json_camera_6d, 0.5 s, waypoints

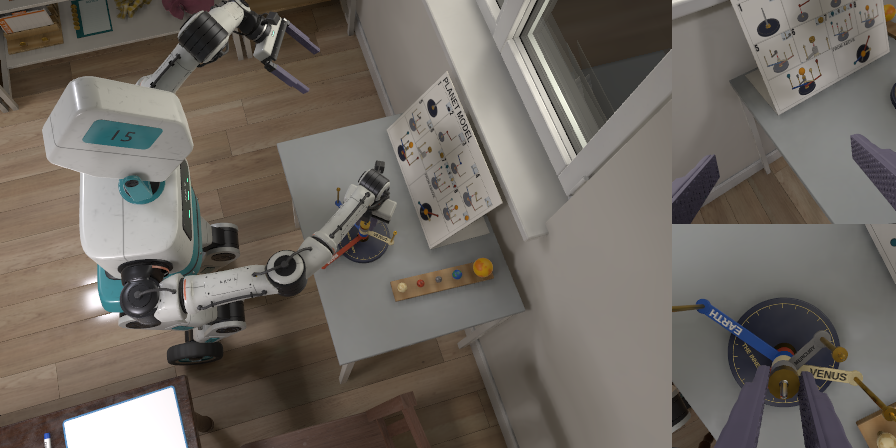R 83 -2 1631, -3 35 94, 91 39 -12, 29. L -76 -436 1639, 70 41 59, -20 90 -39, 128. Base. Camera 1646, 3 -35 -93
{"right": {"position": [0.083, -0.002, 1.631], "rotation": [0.405, -0.852, 0.331, 0.914, 0.388, -0.119], "gripper": 0.029}, "left": {"position": [-0.076, -0.436, 1.639], "rotation": [0.687, -0.152, -0.711, -0.200, 0.901, -0.386], "gripper": 0.128}, "base": [0.000, 0.000, 0.000]}

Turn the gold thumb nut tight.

{"right": {"position": [0.084, -0.001, 1.630], "rotation": [0.397, -0.856, 0.332, 0.917, 0.381, -0.116], "gripper": 0.040}, "left": {"position": [-0.076, -0.436, 1.639], "rotation": [0.687, -0.152, -0.711, -0.200, 0.901, -0.385], "gripper": 0.128}, "base": [0.000, 0.000, 0.000]}
